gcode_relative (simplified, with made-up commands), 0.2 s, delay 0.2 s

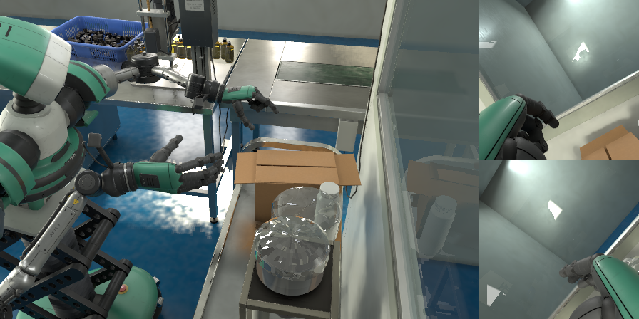R 535 -121 1205, 49 87 5, 87 -50 2, 96, tips 15 -12 123, 21 106 124, 4 106 125, -13 107 122, -28 104 102. L 616 268 1051, 65 -4 -76, -76 -12 -64, 51, tips 15 -1 124, 15 -91 125, 6 -44 74, -10 -40 66, -21 -39 59. Camera 774 -823 1736, -16 78 -61, 98 20 -1

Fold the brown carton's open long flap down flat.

M2
